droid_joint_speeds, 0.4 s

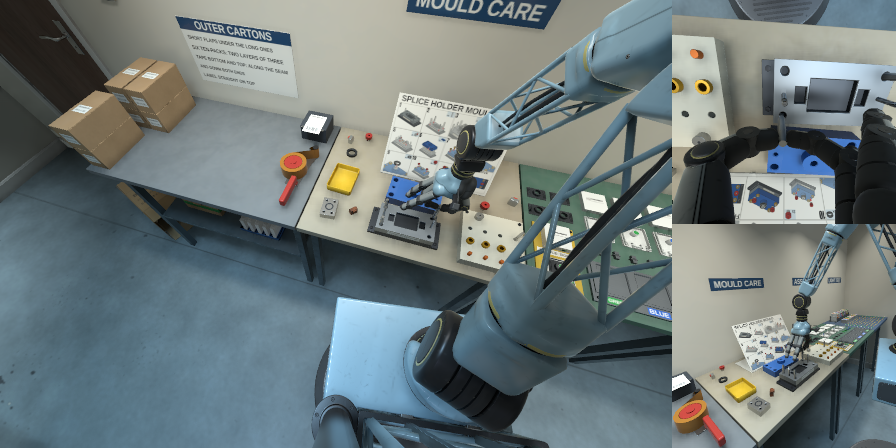R joints 26 23 21 130 -13 29 -75, 539 -53 80, 1 3 -100, 16 99 3, 5, tips 0 -17 157, 30 109 170, 0 11 159, -30 99 175. Torso joints 504. Base. Camera 7 213 788, 51 7 -86, 14 -99 0

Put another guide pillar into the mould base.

[0.05, 0.02, 0.03, 0.03, 0.04, -0.08, -0.06, 1.00, 0.000, 0.000, 0.000, 0.000, 0.000, 0.000, 0.000, 0.000, 0.000, 0.000, 0.000, 0.000, 0.000, 0.000, 0.000, 0.000]
